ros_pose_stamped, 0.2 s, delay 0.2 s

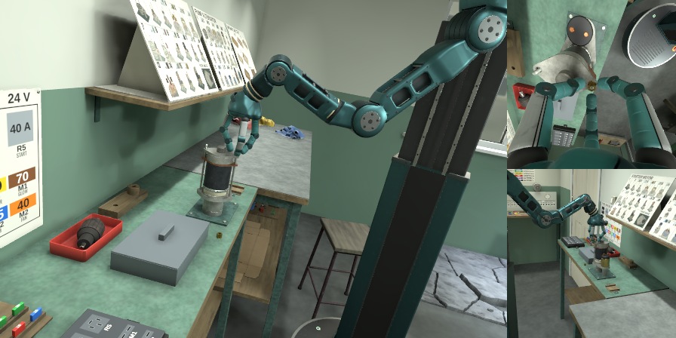R 384 -448 217, 1 -2 -100, -17 98 -2, 23, tips 0 -20 152, 17 10 152, -17 10 152. Base. Camera 1142 63 462, -82 -48 -31, -55 82 18
pose: {position: {x: 0.3837, y: -0.4479, z: 0.2172}, orientation: {x: -0.087, y: 0.996, z: -0.012, w: 0.005}}
gripper: {position: 0.0232}
thumb: {thumb_x: 0.0000, thumb_y: -0.0202, thumb_z: 0.1520}
index: {index_x: 0.0169, index_y: 0.0098, index_z: 0.1522}
middle: {middle_x: -0.0172, middle_y: 0.0099, middle_z: 0.1525}
base: {forward: 0.0000, left: 0.0000, turn_left: 0.000}

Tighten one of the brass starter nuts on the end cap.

pose: {position: {x: 0.3832, y: -0.4486, z: 0.2147}, orientation: {x: -0.201, y: 0.979, z: -0.014, w: 0.004}}
gripper: {position: 0.0229}
thumb: {thumb_x: 0.0000, thumb_y: -0.0203, thumb_z: 0.1520}
index: {index_x: 0.0171, index_y: 0.0102, index_z: 0.1523}
middle: {middle_x: -0.0175, middle_y: 0.0096, middle_z: 0.1525}
